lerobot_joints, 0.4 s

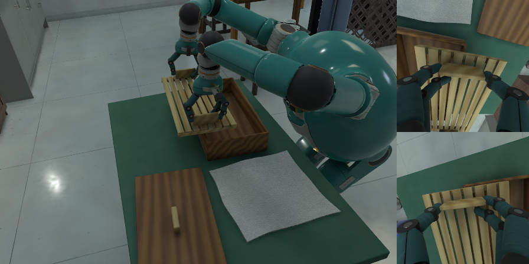R joints 134 73 -76 108 103 -105 -108, 497 -214 150, 9 -18 -98, -99 11 -12, 66, tips 0 -47 145, 12 45 147, -12 28 146. L joints 149 66 -93 105 -64 82 76, 495 97 152, 8 -10 -99, 99 14 6, 67, tips 0 46 146, 12 -46 147, -12 -30 146. Torso joints 313. Base. Camera 673 906 714, -15 -78 -60, -97 22 -4
{"right_j1.pos": 134.3, "right_j2.pos": 73.3, "right_j3.pos": -75.7, "right_j4.pos": 108.4, "right_j5.pos": 102.7, "right_j6.pos": -105.4, "right_j7.pos": -108.1, "right_grip.pos": 53, "right_thumb_x.pos": 0.0, "right_thumb_y.pos": -46.7, "right_thumb_z.pos": 145.5, "right_index_x.pos": 11.5, "right_index_y.pos": 45.0, "right_index_z.pos": 146.8, "right_middle_x.pos": -11.5, "right_middle_y.pos": 28.5, "right_middle_z.pos": 145.9, "left_j1.pos": 148.8, "left_j2.pos": 65.9, "left_j3.pos": -93.1, "left_j4.pos": 104.8, "left_j5.pos": -63.7, "left_j6.pos": 81.9, "left_j7.pos": 75.7, "left_grip.pos": 53, "left_thumb_x.pos": 0.0, "left_thumb_y.pos": 46.0, "left_thumb_z.pos": 145.6, "left_index_x.pos": 11.5, "left_index_y.pos": -45.9, "left_index_z.pos": 147.1, "left_middle_x.pos": -11.5, "left_middle_y.pos": -29.7, "left_middle_z.pos": 146.2, "t1.pos": 313.1, "forward.pos": 0.0, "left.pos": 0.0, "turn_left.pos": 0.0}

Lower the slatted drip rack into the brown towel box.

{"right_j1.pos": 134.7, "right_j2.pos": 78.7, "right_j3.pos": -72.4, "right_j4.pos": 124.9, "right_j5.pos": 109.7, "right_j6.pos": -104.8, "right_j7.pos": -95.0, "right_grip.pos": 40, "right_thumb_x.pos": 0.0, "right_thumb_y.pos": -32.7, "right_thumb_z.pos": 144.5, "right_index_x.pos": 11.5, "right_index_y.pos": 27.0, "right_index_z.pos": 144.8, "right_middle_x.pos": -11.5, "right_middle_y.pos": 26.3, "right_middle_z.pos": 144.8, "left_j1.pos": 152.2, "left_j2.pos": 71.4, "left_j3.pos": -92.5, "left_j4.pos": 120.9, "left_j5.pos": -62.0, "left_j6.pos": 79.2, "left_j7.pos": 85.2, "left_grip.pos": 38, "left_thumb_x.pos": 0.0, "left_thumb_y.pos": 29.9, "left_thumb_z.pos": 143.6, "left_index_x.pos": 11.5, "left_index_y.pos": -24.7, "left_index_z.pos": 144.1, "left_middle_x.pos": -11.5, "left_middle_y.pos": -24.7, "left_middle_z.pos": 145.2, "t1.pos": 312.9, "forward.pos": -0.1, "left.pos": 0.0, "turn_left.pos": 0.0}
